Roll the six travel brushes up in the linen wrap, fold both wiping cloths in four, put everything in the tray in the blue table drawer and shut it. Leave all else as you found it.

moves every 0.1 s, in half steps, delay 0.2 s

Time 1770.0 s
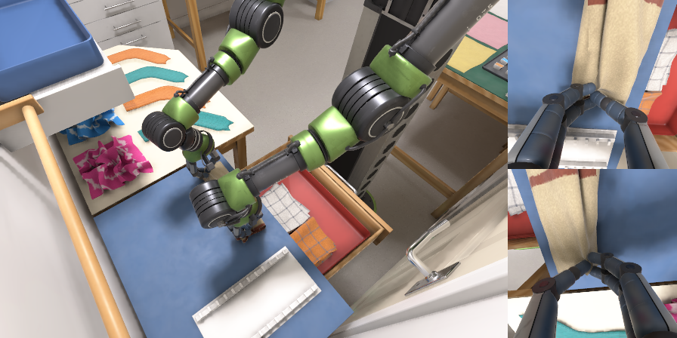C556 R459677370500600499418499442000t500489644i512502646m488502645e499591421 L490680326500600500582499558000t500505643i512496646m488500645e549589347

R502498501
hold
hold
hold
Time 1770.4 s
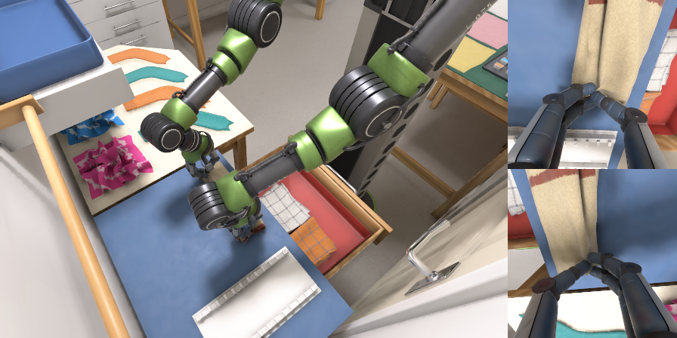C556 R458678370500600500418500442000t500489644i512502646m488502645e498590420 L490680326501600501582498558000t500505643i512496646m488500645e547588346

hold
R502500501
hold
hold
R502498501
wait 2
Lt500491496i500509495m500506497
R502498501 Lt500501499i500499498m500495500
Lt500513501i500487500m500485501
Lt500517502i500485500m500482501
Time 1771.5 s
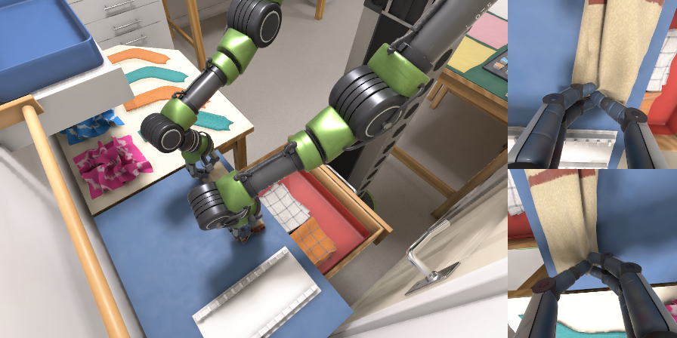C556 R458678370500600500418500442000t500489644i512502646m488502645e498590420 L490680326501600501582498558000t500505643i512496646m488500645e547588346

Lt500516502i500483501m500484501
Lt500508501i500491501m500490501
hold
hold
